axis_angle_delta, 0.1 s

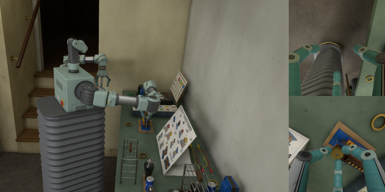R 521 -132 971, 0 0 -100, 41 91 0, 27, tips 0 -21 147, 19 9 147, -17 14 147. L 398 401 1049, 1 0 -100, 100 0 1, 81, tips 0 48 146, 42 -25 146, -42 -24 147. Base. Camera -449 -1477 1779, 53 77 -36, 84 -54 8

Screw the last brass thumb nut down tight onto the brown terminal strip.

right position: 0.0 0.1 0.4; rotation: 0.00 0.00 1.00 24.5; gripper: 3.1; thumb: 0.0 -0.3 0.0; index: 0.1 0.2 0.0; middle: -0.1 0.1 0.0
left position: 0.0 0.0 0.0; gripper: 8.0; thumb: 0.0 0.0 0.0; index: 0.0 0.0 0.0; middle: 0.0 0.0 0.0
base: 0.0 0.0 0.0
